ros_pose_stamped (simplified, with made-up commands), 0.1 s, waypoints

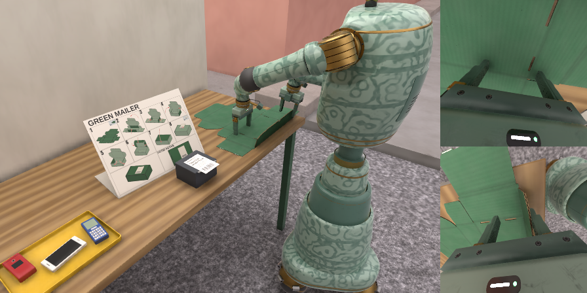R 377 -144 49, 15 1 -99, -99 -2 -15, 61. L 496 83 15, 1 0 -100, -1 100 0, 99. Base. Camera -295 1218 764, 54 -66 -53, -78 -63 -2
right_pose: {position: {x: 0.3770, y: -0.1441, z: 0.0494}, orientation: {x: -0.712, y: 0.698, z: -0.049, w: 0.054}}
right_gripper: {position: 0.0606}
left_pose: {position: {x: 0.4961, y: 0.0834, z: 0.0148}, orientation: {x: -0.007, y: 1.000, z: 0.000, w: 0.005}}
left_gripper: {position: 0.0995}
base: {forward: 0.0000, left: 0.0000, turn_left: 0.000}

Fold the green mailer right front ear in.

right_pose: {position: {x: 0.3958, y: -0.1675, z: 0.0394}, orientation: {x: -0.705, y: 0.702, z: -0.069, w: 0.069}}
right_gripper: {position: 0.0656}
left_pose: {position: {x: 0.4948, y: 0.0849, z: 0.0028}, orientation: {x: 0.001, y: 1.000, z: 0.004, w: 0.004}}
left_gripper: {position: 0.1000}
base: {forward: -0.0005, left: 0.0003, turn_left: 0.000}
